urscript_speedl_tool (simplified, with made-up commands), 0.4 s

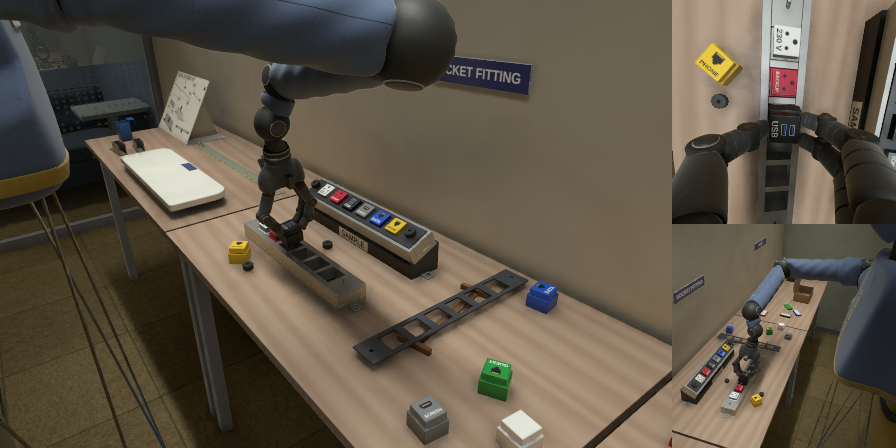R -134 513 1084, 5 98 17, 82 -14 56, 35, tips 0 -29 176, 15 28 178, -15 28 178. Base. Camera 1396, -2 43 90, 100 4 0

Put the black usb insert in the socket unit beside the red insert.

speedl(in_tool([-0.008, -0.009, 0.021, 0.03, -0.03, 0.02]), a=5)
rq_move(221)
set_thumb([0.000, 0.000, 0.000])
set_index([0.000, 0.000, 0.000])
set_middle([0.000, 0.000, 0.000])
set_base([0.000, 0.000, 0.000])
